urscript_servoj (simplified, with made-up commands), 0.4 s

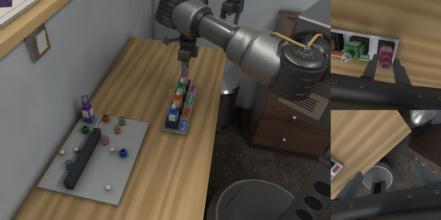R joints 107 33 -112 99 -76 12 155, 541 -265 203, 0 0 -100, 0 -100 0, 110. L joints 94 1 -112 78 -69 8 14, 546 32 105, 0 0 -100, 44 -90 0, 34. Torso joints 763. Base. Camera -69 847 815, 48 -55 -68, -73 -68 3
right: servoj([1.8745, 0.5779, -1.9544, 1.7268, -1.3208, 0.2177, 2.6984])
right: rq_move(0)
left: servoj([1.6462, 0.0087, -1.9485, 1.3636, -1.2120, 0.1483, 0.2495])
left: rq_move(175)
set_torso([0.763])
set_base([0.000, 0.000, 0.0000])

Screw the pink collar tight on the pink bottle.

right: servoj([1.8652, 0.5779, -1.9570, 1.7264, -1.3140, 0.2088, 2.6987])
left: servoj([1.6305, 0.0119, -1.9346, 1.3613, -1.2255, 0.1280, 1.1844])
set_torso([0.769])
set_base([0.000, 0.000, -0.0004])
